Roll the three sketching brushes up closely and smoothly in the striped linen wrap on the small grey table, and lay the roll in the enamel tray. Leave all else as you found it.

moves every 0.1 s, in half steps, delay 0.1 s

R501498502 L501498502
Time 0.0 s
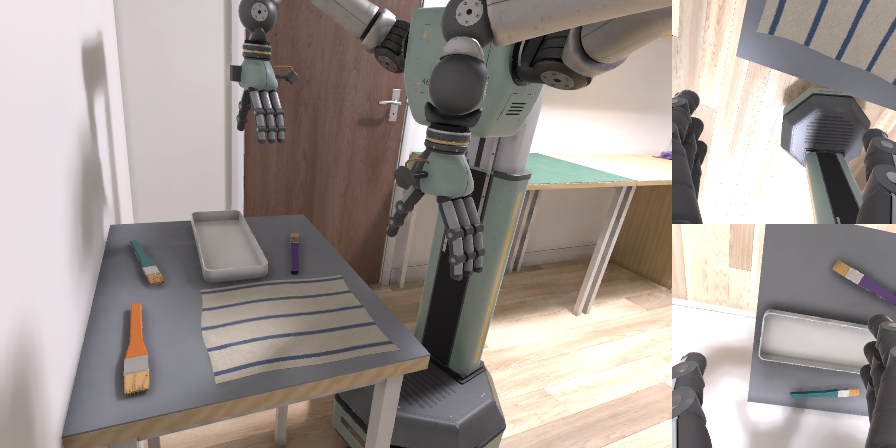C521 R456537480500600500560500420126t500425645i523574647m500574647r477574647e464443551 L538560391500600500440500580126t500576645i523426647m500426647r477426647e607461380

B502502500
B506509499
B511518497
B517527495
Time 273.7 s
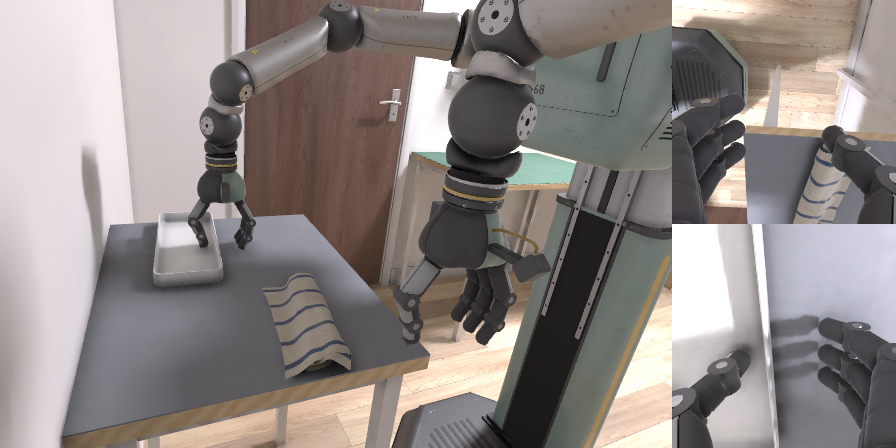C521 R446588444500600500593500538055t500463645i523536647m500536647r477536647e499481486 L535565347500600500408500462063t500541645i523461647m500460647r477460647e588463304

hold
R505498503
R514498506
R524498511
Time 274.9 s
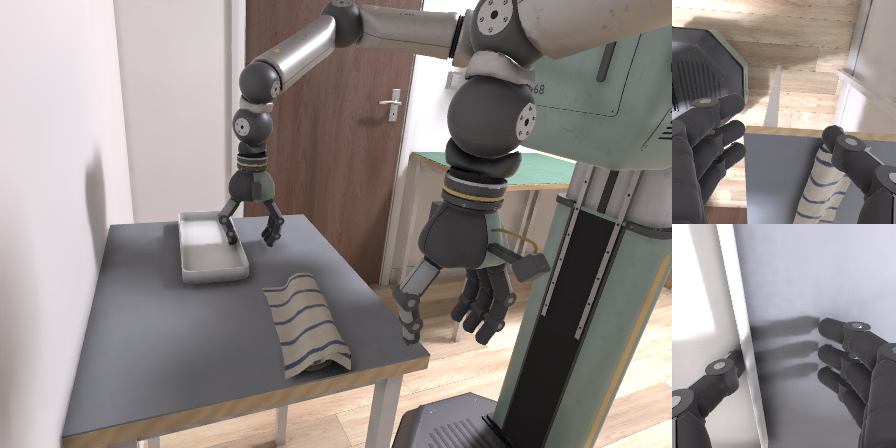C521 R461588450500600500593500538056t500462645i523536647m500536647r477536647e500478500 L535565347500600500408500462063t500541645i523461647m500460647r477460647e588463304

R529498512
R522496510t500502500
R510486505
R502474499
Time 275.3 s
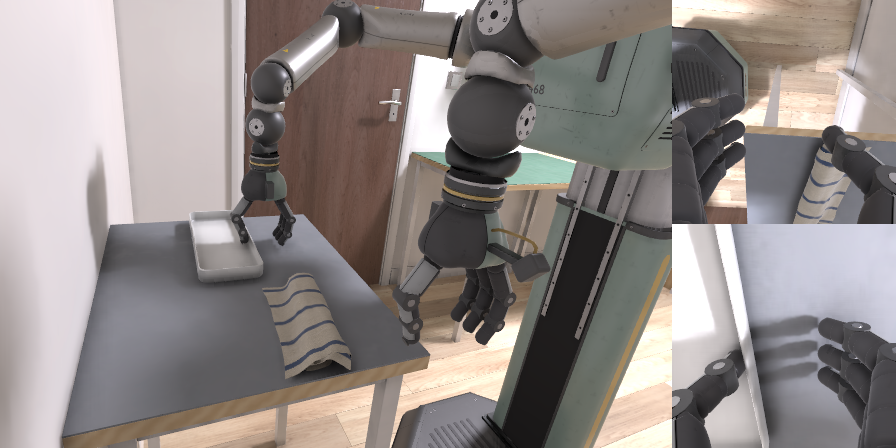C521 R466588452500600500593500538056t500462645i523536647m500536647r477536647e501477505 L535565347500600500408500462063t500541645i523461647m500460647r477460647e588463304

R499456498
R500446500t500501500
R501446502t500499500
R503456501
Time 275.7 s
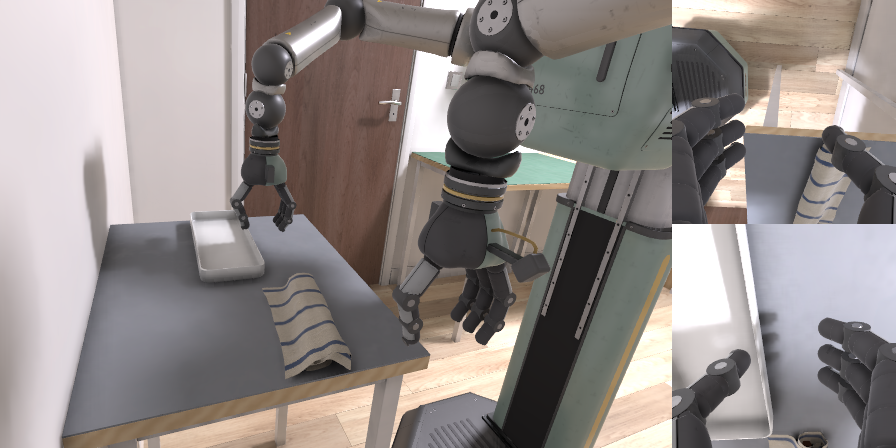C521 R466579452500600500593500538055t500463645i523536647m500536647r477536647e502473507 L535565347500600500408500462063t500541645i523461647m500460647r477460647e588463304

R502474499
hold
hold
hold
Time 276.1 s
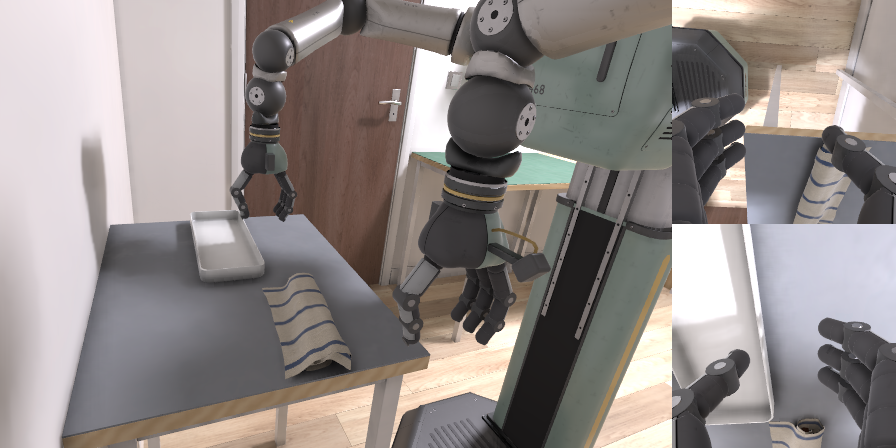C521 R466574452500600500593500538056t500462645i523536647m500536647r477536647e502470508 L535565347500600500408500462063t500541645i523461647m500460647r477460647e588463304

R514498479t500498500i500502500m500502500r500502500
R528498454500502500500t500495500i500505500m500505500r500505500
R538500432t500494500i500506500m500506500r500506500
R544500419500504500500
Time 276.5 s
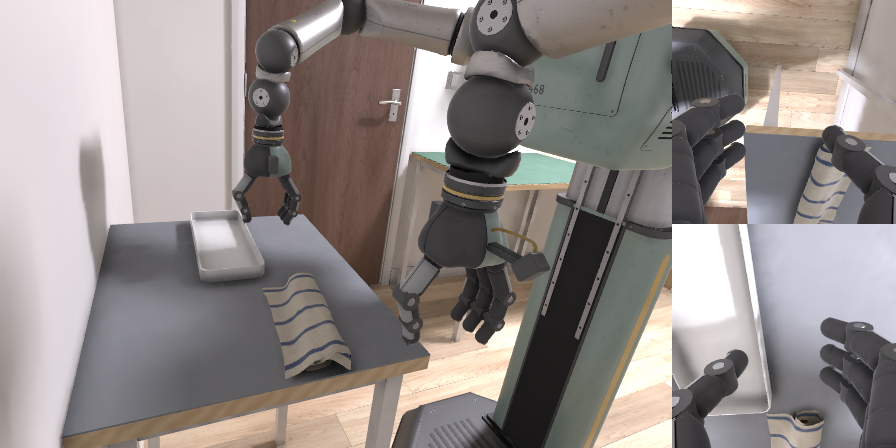C521 R469574446500600500593500537061t500460645i523539647m500539647r477539647e502471505 L535565347500600500408500462063t500541645i523461647m500460647r477460647e588463304

R548498412
R550498411500504500500
R548498412
R549500409500504500500
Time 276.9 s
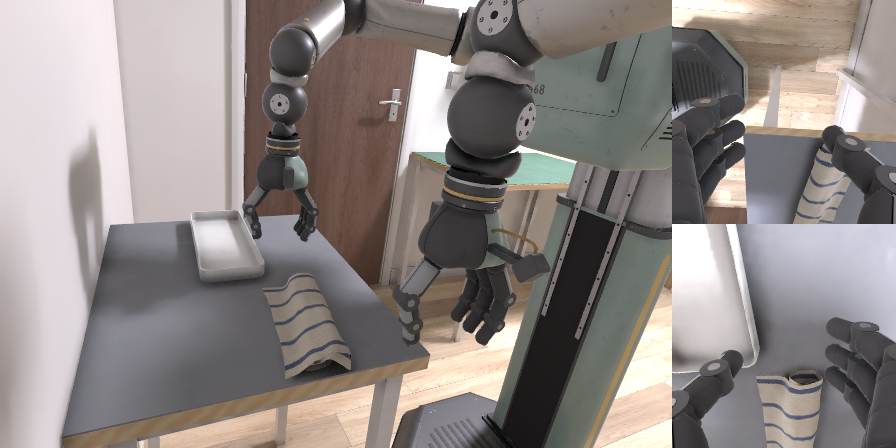C521 R479575426500600500594500535067t500457645i523542647m500542647r477542647e500472492 L535565347500600500408500462063t500541645i523461647m500460647r477460647e588463304

R549500409e503504415
R549500409500504500500e508502412
R548500412
R546504412500502500500
